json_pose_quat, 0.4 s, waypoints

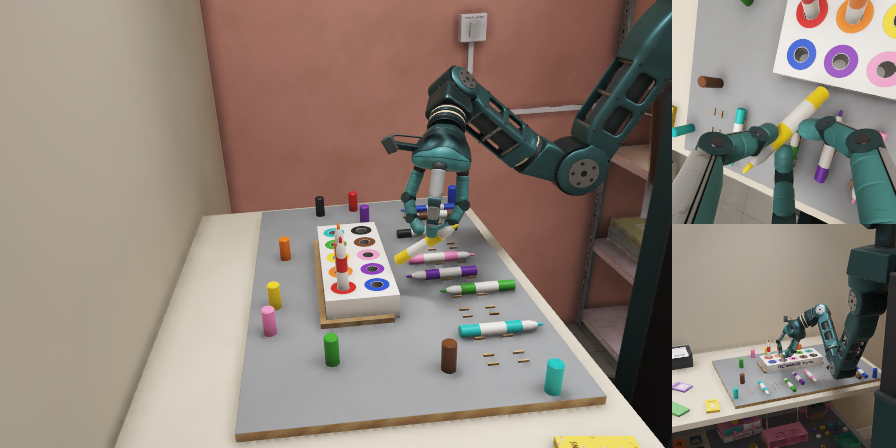R 536 -22 137, 30 27 -92, -53 -75 -40, 19, tips 0 -15 153, 21 12 152, -12 7 153. Camera 947 638 498, -32 -85 -41, -93 38 -6
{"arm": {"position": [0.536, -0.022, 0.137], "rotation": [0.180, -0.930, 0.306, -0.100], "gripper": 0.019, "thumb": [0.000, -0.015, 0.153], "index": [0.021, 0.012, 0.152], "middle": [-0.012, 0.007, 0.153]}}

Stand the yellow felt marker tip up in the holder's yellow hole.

{"arm": {"position": [0.597, -0.096, 0.156], "rotation": [0.328, -0.804, 0.496, 0.013], "gripper": 0.004, "thumb": [0.000, -0.007, 0.149], "middle": [0.001, 0.000, 0.146]}}
